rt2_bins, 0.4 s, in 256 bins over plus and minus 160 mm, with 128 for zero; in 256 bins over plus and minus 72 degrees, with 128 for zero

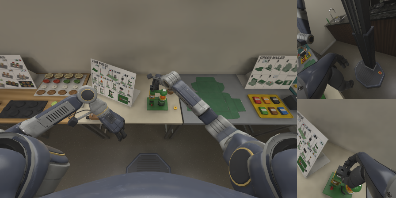R 580 -39 251, 1 30 -96, 100 -3 1, 22, tips 14 26 124, 23 63 126, 6 63 125, -10 43 56, -22 41 51. L 240 163 298, -16 7 -98, 50 86 -2, 48, tips 15 -15 124, 24 -78 126, 6 -78 125, -10 -40 66, -21 -39 59. Base. Head 0 58. Camera 103 1 847, 53 0 -85, 0 -100 0

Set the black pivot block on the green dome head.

0 128 128 113 128 128 128 237 128 128 128 128 128 128 128 128 128 128 128 128 128 128 128 128 128 128 128 128 128 126 128 128 128 128 128 128 128 128 128 128 128 128 128 128 128 128 128 128 128 128
